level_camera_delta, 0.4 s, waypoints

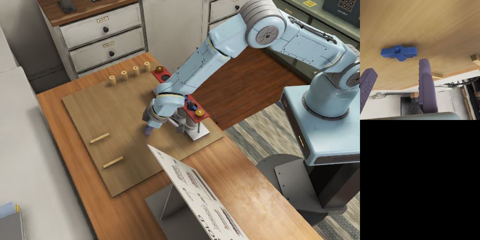R -127 793 625, -46 89 1, -3 0 -100, 61. Camera 1703, -1 76 65, 100 2 0

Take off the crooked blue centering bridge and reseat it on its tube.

R502523502501497500500
